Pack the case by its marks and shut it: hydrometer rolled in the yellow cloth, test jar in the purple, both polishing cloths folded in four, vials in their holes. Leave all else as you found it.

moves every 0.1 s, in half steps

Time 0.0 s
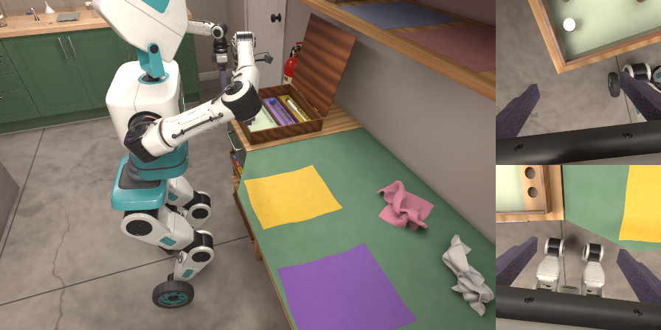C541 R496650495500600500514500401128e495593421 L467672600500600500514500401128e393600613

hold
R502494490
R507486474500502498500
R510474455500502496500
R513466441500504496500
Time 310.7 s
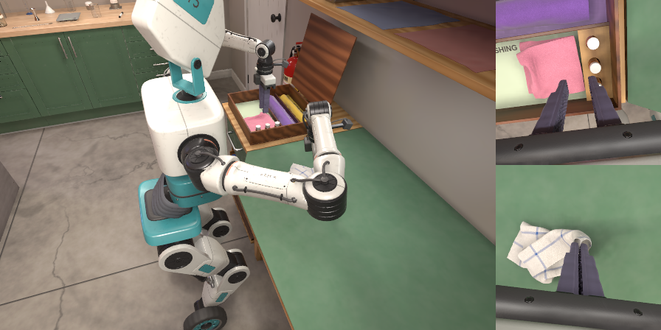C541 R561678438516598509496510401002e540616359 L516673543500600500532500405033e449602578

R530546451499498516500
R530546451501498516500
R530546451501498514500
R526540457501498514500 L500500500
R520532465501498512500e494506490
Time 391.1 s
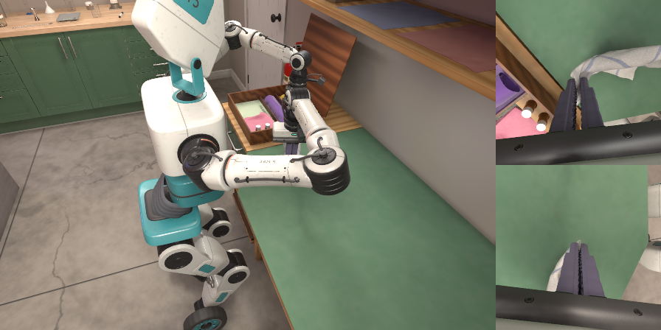C541 R535673442499600502400499503003e541605367 L545673506498600492483491402007e484595553

R534538494506500498500 L536538492e527518479
R536536492506500498500 L536538494e527522479
R538536492508500498500 L538538494
R540536494508500498500 L540536492
R538534494506500500500 L538534492
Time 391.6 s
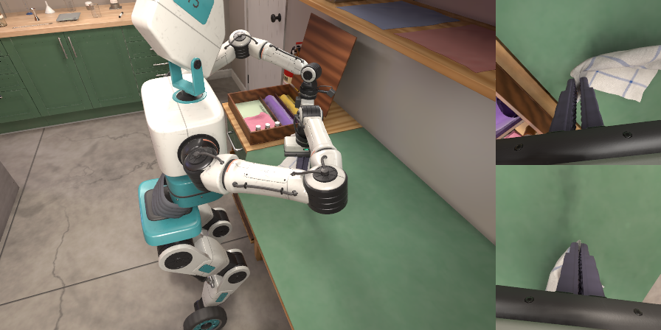C541 R545683441501600508400501503003e540612361 L555683504497600491483491402007e492602547

R538532494506500500500 L536532494
R538528492508502498500 L536528494
R536522492508502498500 L536522492
R536518494508500498500 L536518492
R534518494506500498500 L536518492
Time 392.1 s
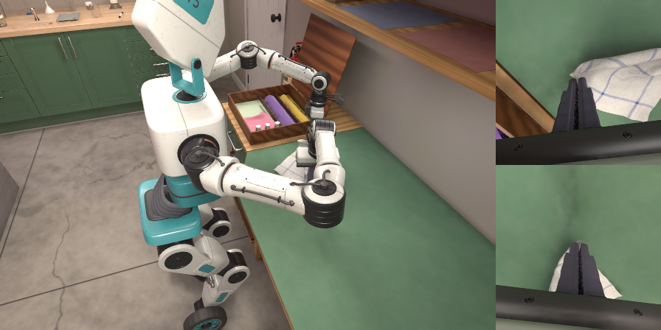C541 R555690439502599515400501503003e538618356 L565690502497600491483491402003e499609539

R534518494506500498500 L536518492
R534516492506500498500 L536518494
R536516492508500498500 L536516494
R534516494506500498500 L534516494
R520510497504502498500 L520510495
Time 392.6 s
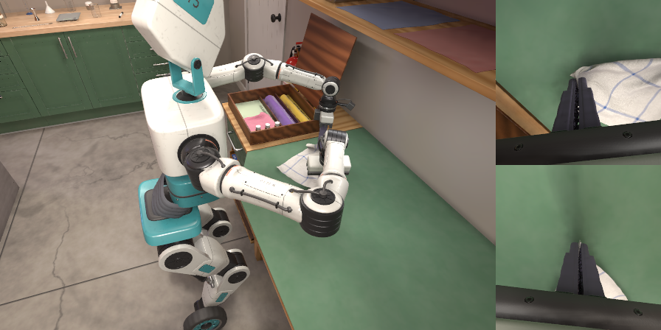C541 R563694437503598520400503503003e537621353 L574694501497600491483491402003e504617528

hold
R500498500500500500500
hold
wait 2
L500500500500500500540
L500500500500500500540
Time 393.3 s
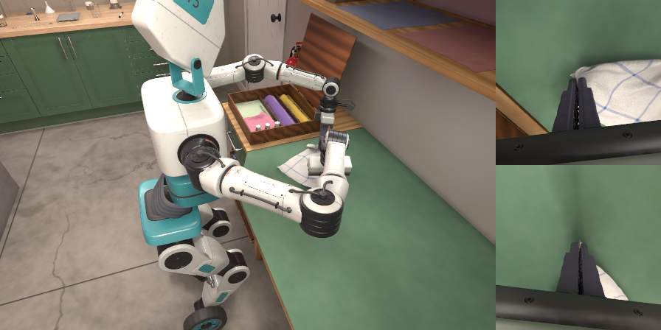C541 R564694437503598521400503504003e537622353 L575694501498600492483491402003e504618527

L500500500500500500540
L500500500500500500540
L500500500500500500540
L500500500500500500540
L500500500500500500540
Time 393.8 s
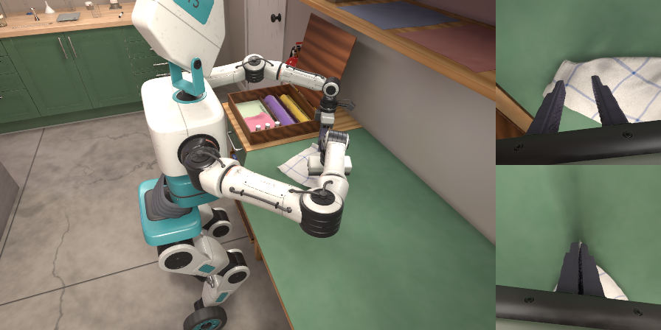C541 R564694437503598521400503504003e537622353 L575694501498600492483491402044e504618527

L500500500500500500540
L500500500500500500540
L500500500500500500540
L500500500500500500533
hold
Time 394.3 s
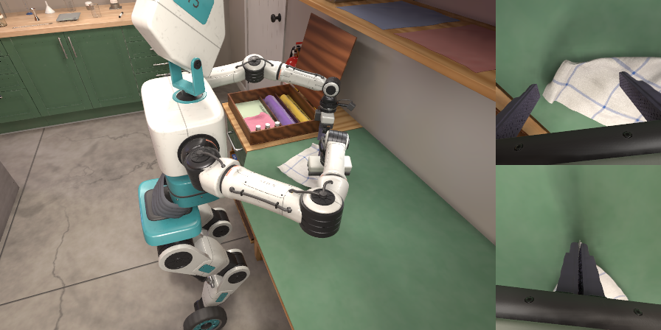C541 R564694437503598521400503504003e537622353 L575694501498600492483491402128e504618527

hold
hold
L496482498500500500460e496480502
L490462496500500500460
L478454491500496500460
L467458481500490500460
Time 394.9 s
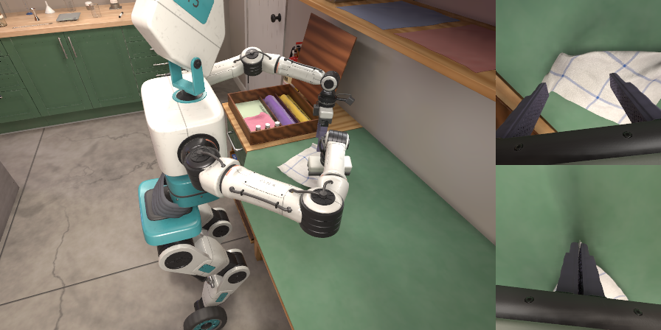C541 R564694437503598521400503504003e537621353 L571687499498600492486492401088e503612530

L465470478502480500460
L463482478504472502460
L459492476504468502474
L457494472504468502500e484462505
L455494472506468502500
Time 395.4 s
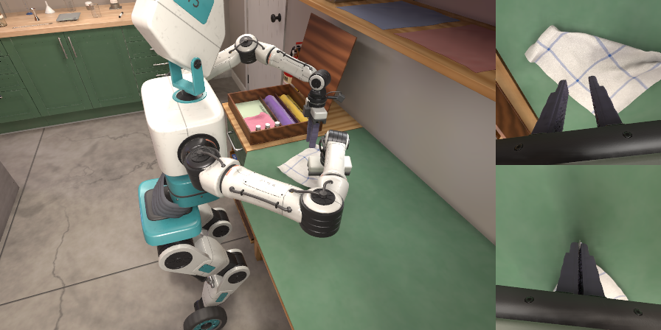C541 R564694437503598521400503504003e537622353 L561683493500600495510495401034e498602534

L453496470506468500500
L453500470504468500500
L455504472504468502500
L455510470502468502500
L452518468500468502500e493478488
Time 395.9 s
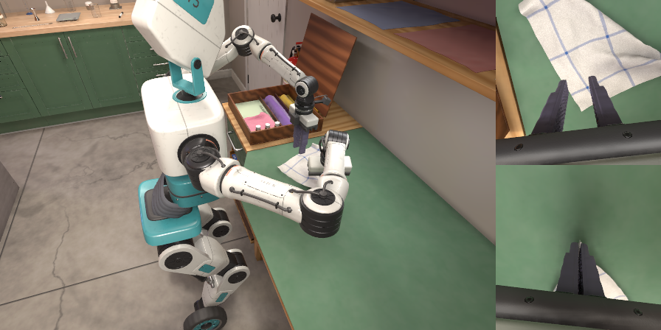C541 R564694437503598521400503504003e537622353 L547684484500600500542499409034e495594533

L450526468500466500500
L452534468500468500500
L459536470500472502500
L465530476500476502500
L473522481500482500500
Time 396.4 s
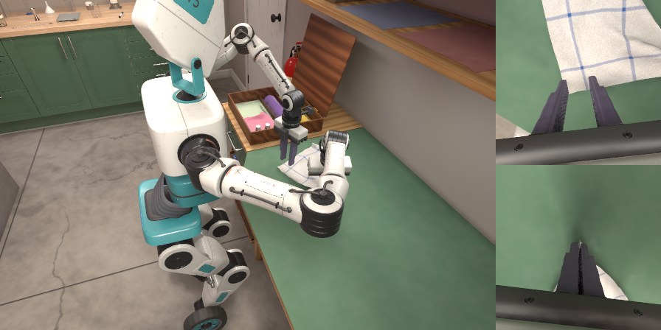C541 R564694437503598521400503504003e537622353 L536693476500600500564500424034e495591529

L481516487500488500500
L490508494498492500500
hold
L500500500500500500500
hold
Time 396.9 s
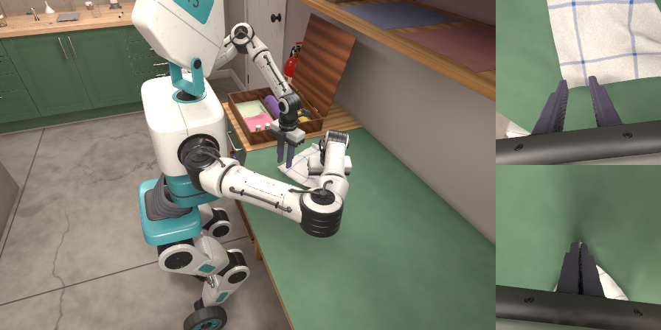C541 R564694437503598521400503504003e537622353 L534694474500600500568500427034e495590528

hold
L502504500
L502510500
L500518500
L500522498
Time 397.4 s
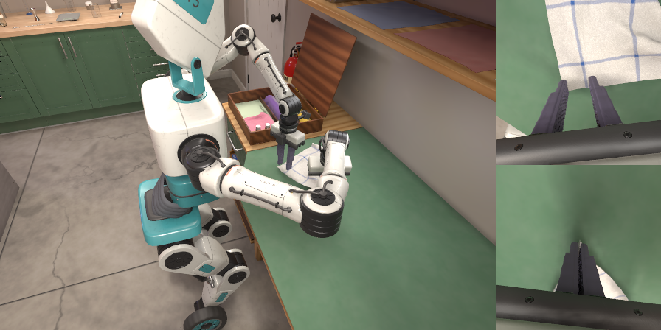C541 R564694437503598521400503504003e537622353 L534697474500600500568500427034e496591527

L500524496
L500522498e507508488
L500516500
L500510500
hold
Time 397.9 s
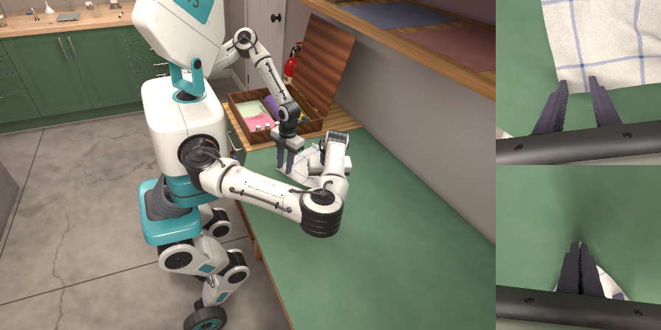C541 R564694437503598521400503504003e537622353 L534702474500600500568500427034e497594526

L500502500
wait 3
L500502500
L500504500
L500506500
L500506500
